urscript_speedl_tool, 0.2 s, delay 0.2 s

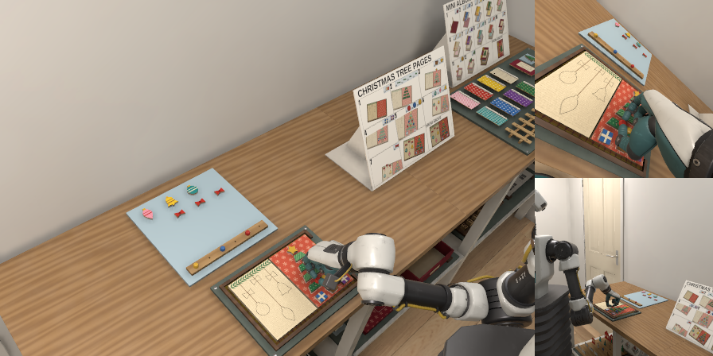R 206 970 641, 2 100 -3, -66 4 75, 2, tips 17 34 106, 18 57 108, 6 45 63, -10 43 56, -22 42 50. Base. Camera 1008, 6 71 70, 100 -9 0

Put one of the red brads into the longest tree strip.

speedl(in_tool([0.009, 0.000, 0.006, 0.00, 0.00, 0.00]), a=5)
rq_move(255)
set_thumb([0.000, 0.000, 0.000])
set_index([0.000, 0.000, 0.000])
set_middle([0.000, 0.000, 0.000])
set_ring([0.000, 0.000, 0.000])
set_little([0.000, 0.000, 0.000])
set_base([0.000, 0.000, 0.00])
